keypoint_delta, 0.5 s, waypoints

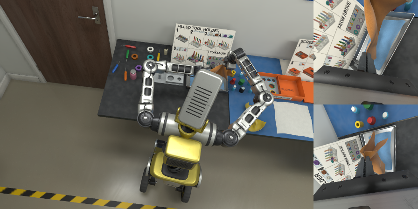R 531 1174 985, 4 92 39, -10 39 -91, 3. L 380 1237 972, 35 75 56, 13 56 -82, 2. Base. Camera 1387, 5 87 49, 100 -6 0

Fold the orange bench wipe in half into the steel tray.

R507513518501497505502495514 L516470544464522484469518493 B500500500
